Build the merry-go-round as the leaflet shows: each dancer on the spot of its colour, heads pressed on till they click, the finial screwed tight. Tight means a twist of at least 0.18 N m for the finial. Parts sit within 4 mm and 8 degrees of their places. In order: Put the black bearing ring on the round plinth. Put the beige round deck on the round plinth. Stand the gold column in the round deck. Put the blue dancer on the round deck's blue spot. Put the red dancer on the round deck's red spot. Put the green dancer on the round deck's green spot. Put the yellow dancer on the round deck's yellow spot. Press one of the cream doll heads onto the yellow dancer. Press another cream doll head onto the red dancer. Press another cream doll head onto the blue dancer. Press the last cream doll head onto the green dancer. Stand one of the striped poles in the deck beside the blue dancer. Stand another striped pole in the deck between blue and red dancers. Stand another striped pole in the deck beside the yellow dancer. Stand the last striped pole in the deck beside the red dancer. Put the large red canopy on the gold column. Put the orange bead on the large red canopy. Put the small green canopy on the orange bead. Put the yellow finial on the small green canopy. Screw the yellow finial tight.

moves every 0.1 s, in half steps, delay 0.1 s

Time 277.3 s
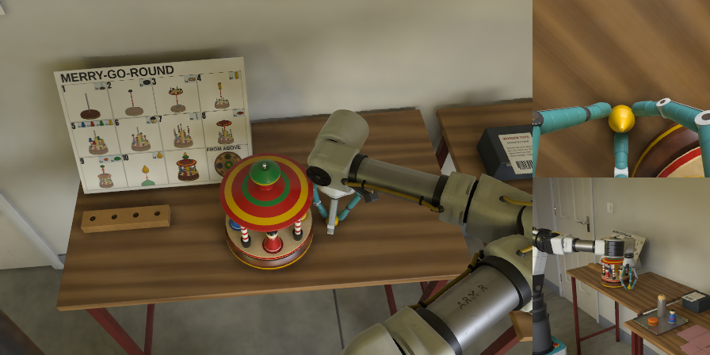C554 R530741395500600500405500468025t500482700i517510700m483510700e593650331

Rt500512495i485491494m515491494
R497494499t500513496i483490494m517490494
R497484499
R499468498
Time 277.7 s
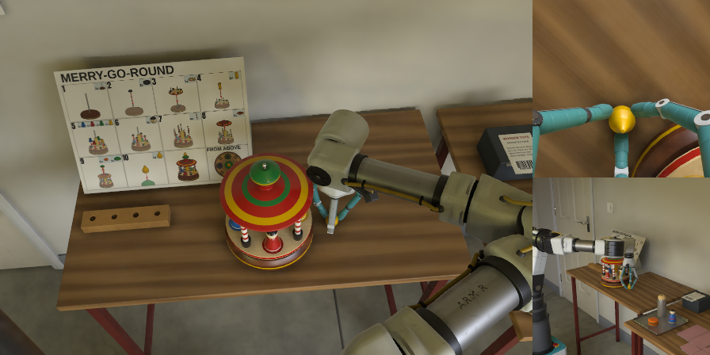C554 R530741395500600500405500468022t500483698i515509699m484509699e593650331

R498438497
R498406497
R498378497e505470490
R498364497e504464491
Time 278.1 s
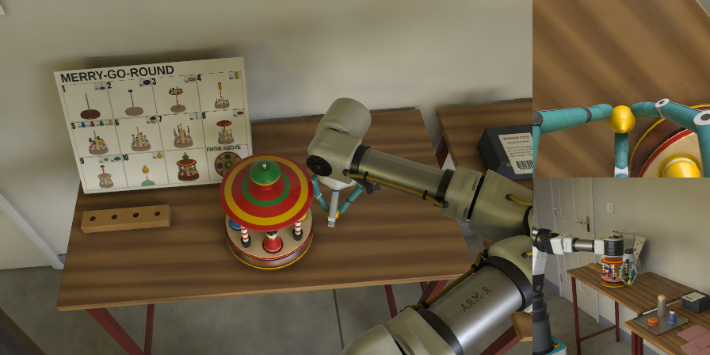C554 R530731395500600500405500468022t500483698i515509699m484509699e593648330

R498368497500492500500e500464496
R495380496500484500500e499468498
R491396496500472500500e495472503
R483406496500462500500
